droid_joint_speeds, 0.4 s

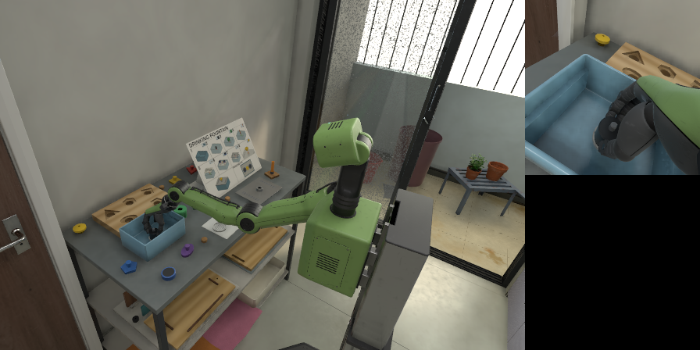R joints 57 -12 46 -69 14, 734 13 891, -7 25 -97, 100 0 -7, 30, tips 16 25 124, 23 70 125, 6 70 125, -10 44 56. Torso joints 655. Base. Camera -29 709 1791, 35 -77 -53, -89 -45 7

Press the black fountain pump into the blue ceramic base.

[0.00, 0.00, 0.00, 0.00, 0.00, 0.84, 0.000, 0.000, 0.000, 0.000, 0.000, 0.000, 0.000, 0.000, 0.000, 0.000, 0.000, 0.000, 0.000, 0.000, 0.000, 0.000]
